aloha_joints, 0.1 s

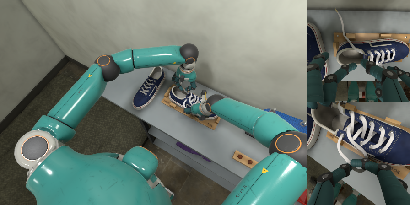R joints 110 40 -122 95 121 -27 116, 473 -38 863, 7 35 -94, 48 -83 -28, 14, tips 0 -17 146, 12 -8 133, -12 37 146. L joints 91 28 -76 61 -89 86 -41, 550 47 918, -3 -1 -100, -4 -100 1, 37, tips 0 12 145, 12 -73 147, -12 -11 147. Torso joints 485. Base. Camera 144 -131 1693, 31 31 -90, 54 -84 -10
[1.597, 0.484, -1.332, 1.058, -1.546, 1.496, -0.720, 0.30, 0.000, 0.012, 0.145, 0.012, -0.073, 0.147, -0.012, -0.011, 0.147, 1.912, 0.703, -2.128, 1.660, 2.103, -0.478, 2.022, 0.11, 0.000, -0.017, 0.146, 0.012, -0.008, 0.133, -0.012, 0.037, 0.146, 0.485, 0.000, 0.000, 0.000]

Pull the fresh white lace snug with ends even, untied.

[1.605, 0.454, -1.341, 1.018, -1.539, 1.527, -0.880, 0.29, 0.000, 0.012, 0.145, 0.012, -0.073, 0.147, -0.012, -0.012, 0.147, 1.912, 0.703, -2.128, 1.661, 2.103, -0.477, 2.023, 0.11, 0.000, -0.017, 0.145, 0.012, -0.008, 0.133, -0.012, 0.038, 0.146, 0.485, 0.000, 0.000, 0.000]
